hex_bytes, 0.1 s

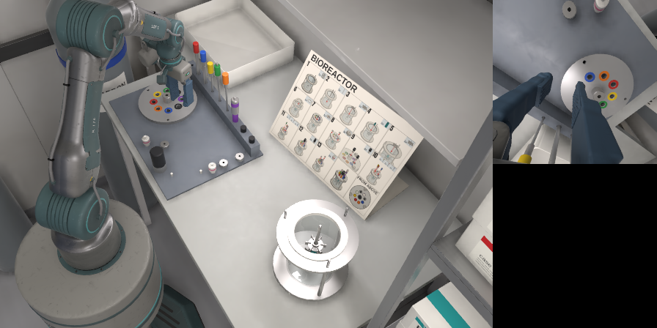R -219 1122 1116, 0 100 0, -81 0 58, 39. Base. Camera 1223, 0 80 60, 100 0 0

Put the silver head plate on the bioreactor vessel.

7BB92285382680A813920800800800
